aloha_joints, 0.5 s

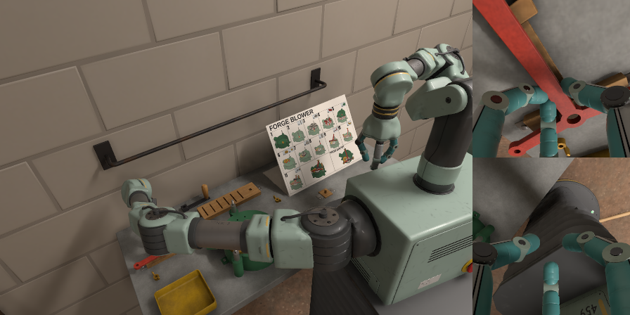R joints 112 24 -70 135 -95 117 55, 264 -79 320, 0 0 -100, -93 -37 0, 29, tips 0 -23 146, 20 11 146, -20 11 146. L joints 79 63 -96 56 -113 93 -113, 480 590 25, -7 -2 -100, 21 -98 0, 11, tips 0 20 147, 6 -8 143, -7 -8 143. Torso joints 273. Base. Camera -287 462 876, 78 -20 -59, -31 -94 -10
[1.378, 1.095, -1.673, 0.972, -1.969, 1.626, -1.975, 0.08, 0.000, 0.020, 0.147, 0.006, -0.008, 0.143, -0.007, -0.008, 0.143, 1.952, 0.422, -1.219, 2.356, -1.655, 2.038, 0.961, 0.21, 0.000, -0.023, 0.146, 0.020, 0.011, 0.146, -0.020, 0.011, 0.146, 0.273, 0.000, 0.000, 0.000]

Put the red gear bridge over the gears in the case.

[1.421, 1.107, -1.684, 0.994, -1.989, 1.667, -1.982, 0.00, 0.000, 0.002, 0.139, 0.008, 0.002, 0.141, -0.008, 0.001, 0.141, 1.951, 0.422, -1.219, 2.357, -1.655, 2.038, 0.961, 0.20, 0.000, -0.023, 0.146, 0.020, 0.011, 0.146, -0.020, 0.011, 0.146, 0.273, 0.000, 0.000, 0.000]
